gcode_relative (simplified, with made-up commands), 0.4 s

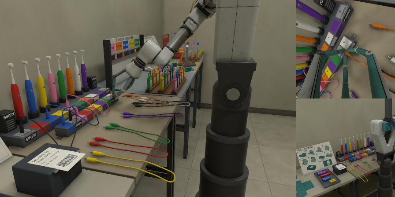R 532 -379 52, 64 0 -77, -77 1 -64, 9, tips 0 -9 198, 11 5 199, -11 5 199. Base. Camera 45 644 391, 28 -91 -31, -96 -29 -1

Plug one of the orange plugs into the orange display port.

G91 G1 X-2.3 Y-0.3 Z-4.4 A0.0 B0.0 C0.0 S14.2
M100 (thumb) 0.0 -2.3 -0.2
M100 (index) 8.9 2.9 2.4
M100 (middle) -6.5 2.1 2.1
